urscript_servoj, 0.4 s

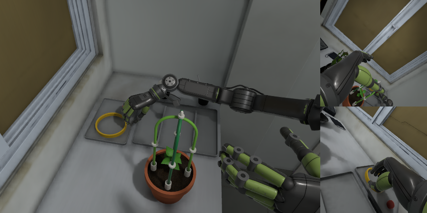R joints 51 47 -20 42 94 -51 -60, 656 -505 64, 42 13 -90, 85 30 44, 22, tips 15 28 124, 21 65 125, 4 65 125, -12 66 122, -28 68 109. L joints 89 29 -49 118 44 -66 133, 472 -39 497, 25 -96 -10, -97 -25 -5, 96, tips 15 12 123, 21 -106 124, 4 -106 125, -13 -107 122, -28 -104 102. Torso joints 294. Base. Camera 671 154 781, -14 -71 -69, -99 15 4
servoj([0.8985, 0.8228, -0.3466, 0.7360, 1.6362, -0.8892, -1.0432]) # right
rq_move(197) # right
set_thumb([0.015, 0.028, 0.124]) # right
set_index([0.021, 0.065, 0.125]) # right
set_middle([0.004, 0.065, 0.125]) # right
set_ring([-0.012, 0.066, 0.122]) # right
set_little([-0.028, 0.068, 0.109]) # right
servoj([1.5603, 0.5070, -0.8529, 2.0628, 0.7704, -1.1547, 2.3190]) # left
rq_move(0) # left
set_thumb([0.015, 0.012, 0.123]) # left
set_index([0.021, -0.106, 0.124]) # left
set_middle([0.004, -0.106, 0.125]) # left
set_ring([-0.013, -0.107, 0.122]) # left
set_little([-0.028, -0.104, 0.102]) # left
set_torso([0.294])
set_base([0.000, 0.000, 0.0000])

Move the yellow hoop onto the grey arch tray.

servoj([0.9412, 0.7979, -0.3577, 0.6726, 1.6220, -0.8990, -1.0531]) # right
rq_move(195) # right
set_thumb([0.014, 0.028, 0.124]) # right
set_middle([0.003, 0.065, 0.125]) # right
set_ring([-0.012, 0.067, 0.122]) # right
set_little([-0.027, 0.068, 0.109]) # right
set_base([0.000, 0.000, -0.0001])
